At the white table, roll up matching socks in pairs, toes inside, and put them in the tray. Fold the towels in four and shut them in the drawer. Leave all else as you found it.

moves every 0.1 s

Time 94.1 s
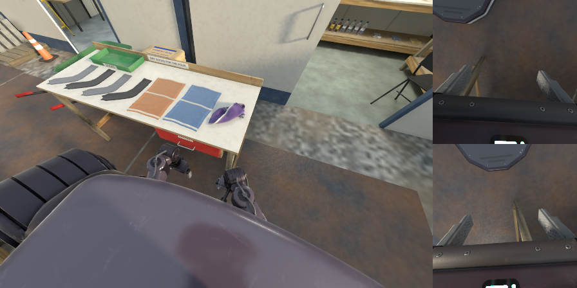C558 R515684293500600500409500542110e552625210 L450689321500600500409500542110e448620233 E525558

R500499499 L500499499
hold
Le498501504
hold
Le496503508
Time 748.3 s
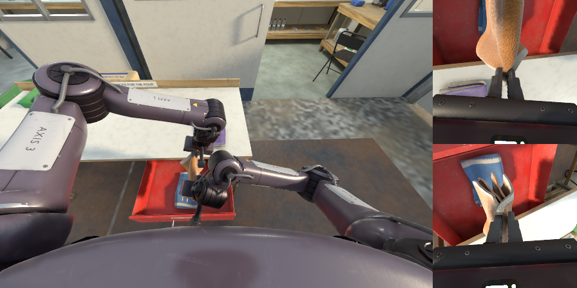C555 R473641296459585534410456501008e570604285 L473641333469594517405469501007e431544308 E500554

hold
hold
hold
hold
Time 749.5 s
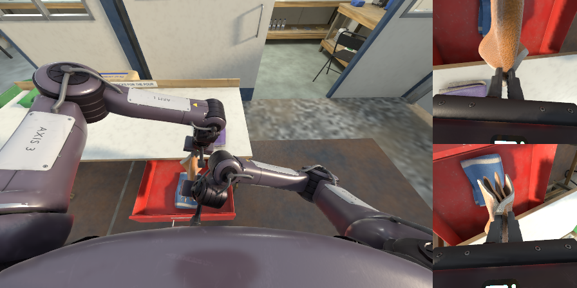C555 R473641296459585534410456501008e571604284 L474641333470594517405469501007e431544308 E500554

hold
hold
hold
hold
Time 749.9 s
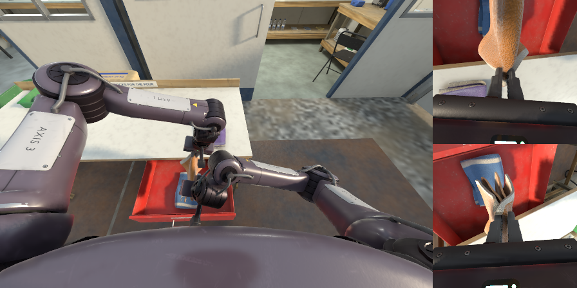C555 R473641296459585534410456501008e571604284 L474641333470594517405469501007e431544308 E500554

hold
hold
hold
hold
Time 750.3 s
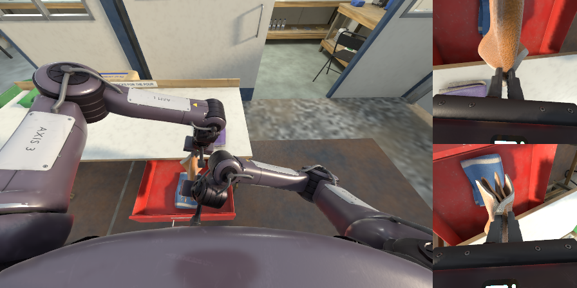C555 R473641296459585534410456501008e571604284 L474641333470594517405469501007e431544308 E500554

hold
R498502499 L498502499
R495506499 L495506499e500500500
R491512499 L490512500e500499500
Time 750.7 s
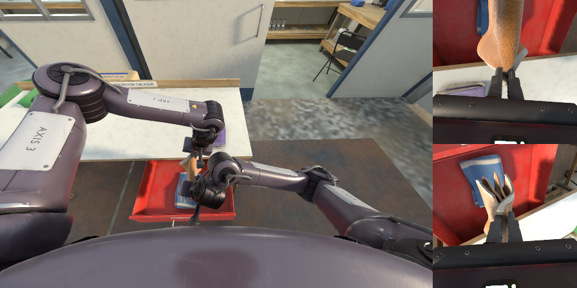C555 R471643296459585534410456501008e571604284 L472643333469594517405469501007e431544308 E500554

R487517500e502507492 L487517500e497498499
R485521501e501512487 L483521500e494504499
R484523501e500511489 L482522501e491510499
R483523500500499500500e498503498 L482523501e490512499
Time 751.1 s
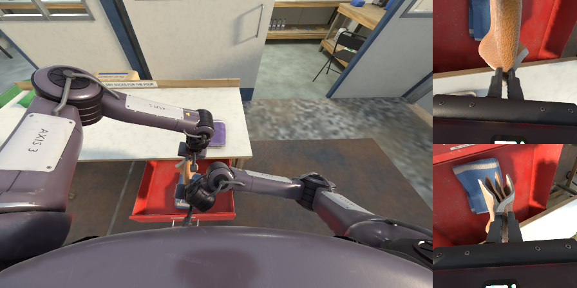C555 R465653296460585534410457501008e570608280 L465652334469594517405469501007e428545308 E500554

R483523500 L482523501501499500500e491512499
R485522501 L484523500e493512499
R487521501 L487521500e494512499
R490520500 L490520500e492517498
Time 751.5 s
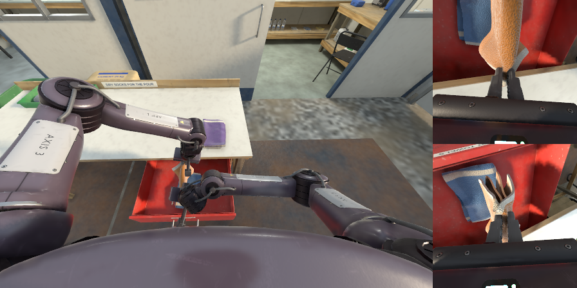C555 R458663297459585534410457500008e567607283 L458663335469593518405469499007e425550307 E500554

R493518500501500501500 L492518500e490521497
R493518499 L493518499e490522496
R493517499 L493517500
R494516499 L494516500e495516497
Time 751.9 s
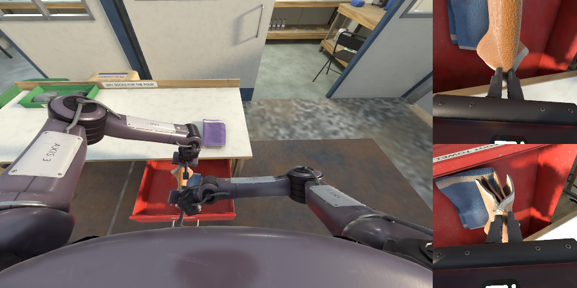C555 R455671297459584534410456500008e564605285 L455671335469593518405469499007e422559306 E500554

R495514499 L495514499e494517496
R497510499 L497510499e496512497
R499506499 L498505499
R500502499
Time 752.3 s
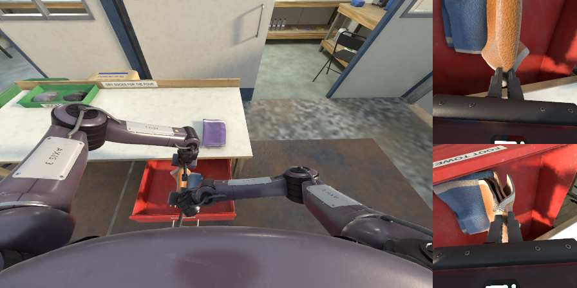C555 R453675297459584534410456500008e562605285 L453675335469594518405469499007e420564305 E500554

L501500499
hold
hold
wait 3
R502499499
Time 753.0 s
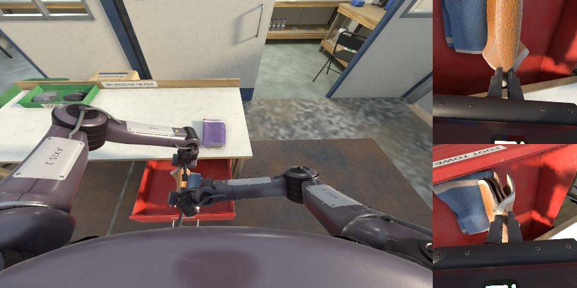C555 R453675297459584534410456500008e562605285 L453675335469594518405469499007e420564305 E500554

hold
hold
hold
R500497500 L500496499
R499494500 L499493499
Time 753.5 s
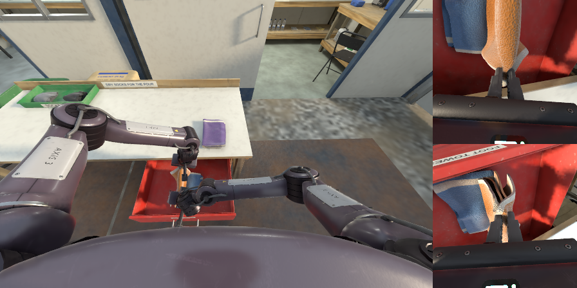C555 R453674298459584534410456500008e562605285 L453674335469594518405469499007e420564305 E500554

R498490499 L498489499500500499500
R497487498 L498486499
R496485498 L496484499
R494486499 L494486499
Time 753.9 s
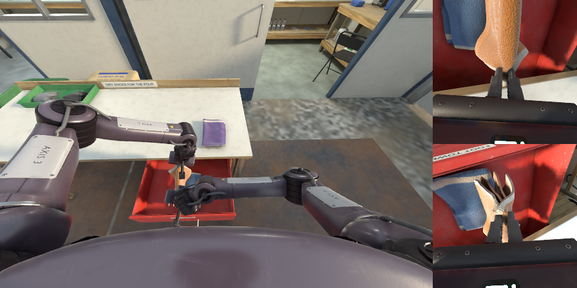C555 R452669298459584534410456500008e561606284 L451669335470594518405470499007e416560304 E500554

R491490500 L491490500
R488495499 L488494499499500500500
R488498499e486500501 L488498499
R491501499e489498502 L491501499
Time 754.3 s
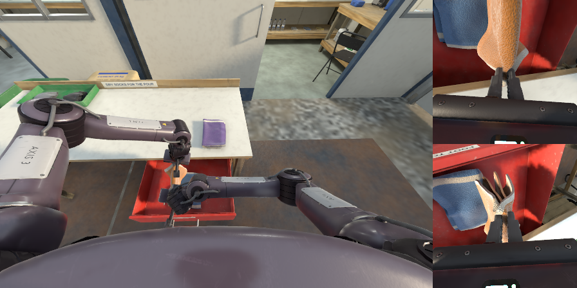C555 R447667298459584534410456500008e557607284 L446667335470594517405470500007e412558303 E500554

R498504499 L499504499
R506507499 L506506499
R513508499 L512508499
R515509500 L515509499
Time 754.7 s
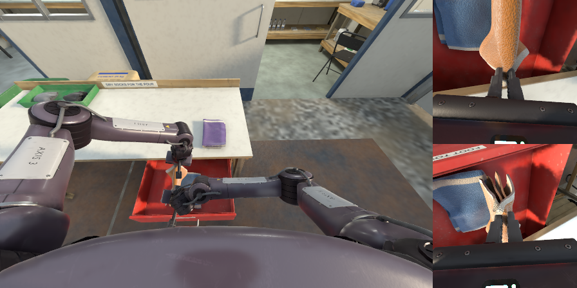C555 R449670298459584534410456500008e558607284 L449670335470594517405470500007e414560303 E500554

R515508500 L516508499
R516507500 L516506499
R516505499 L516505500500500501500e520504506
R517504499 L517504500
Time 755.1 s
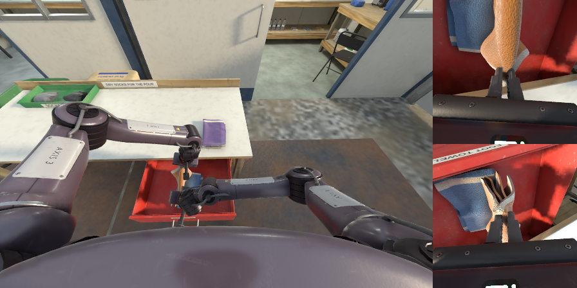C555 R456673298459584534410456499008e564606285 L456673335469594517405469500007e421563305 E500554

R517504500e514495503 L517503500
R516504500e512495503 L515503500
R511502500e509497501 L511502500501501501500
R507501499 L507500499
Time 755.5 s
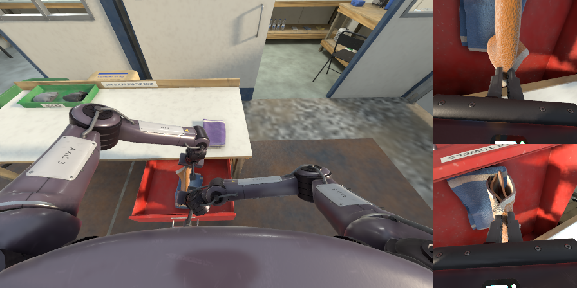C555 R461675298459584534410456500008e569604285 L461675336468593517405468500007e427565306 E500554

R503500499 L503499499500500500500
hold
hold
hold
hold
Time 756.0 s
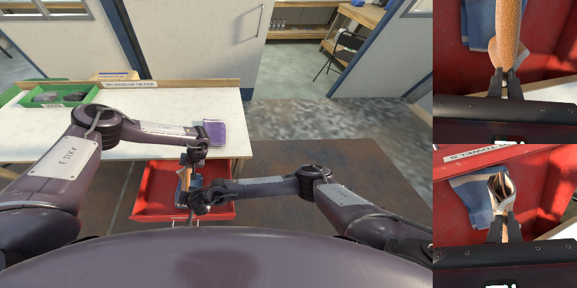C555 R462675298459584534410456500008e570603285 L462675336469593517405468500007e428565307 E500554

L501499499
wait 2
R502500499 L501500499
R504502499 L503502499
R505502500 L505502499500500501500
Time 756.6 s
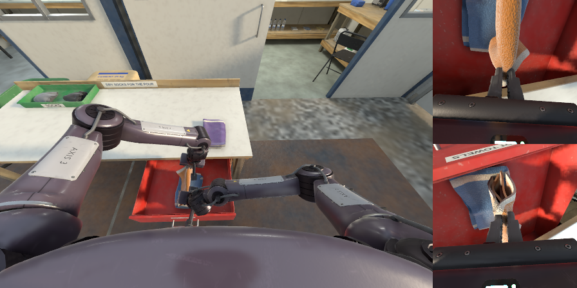C555 R463675298459584534410456500008e570603285 L462675336469593517405468500007e428566307 E500554

R505502500 L506502499
R505502499 L505502499
R505502499 L505502499
R505502499 L505502500
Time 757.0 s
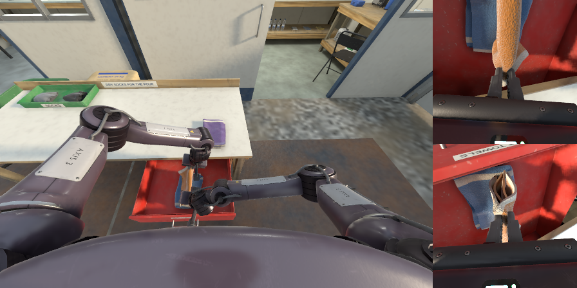C555 R465676298459584534410456500008e572603285 L464676336468593517406467500007e431567307 E500554

R505503499499500500500 L505503500
R505503499 L505502499
R505502500500500500500 L505502499
R504502499 L505502499501500501500
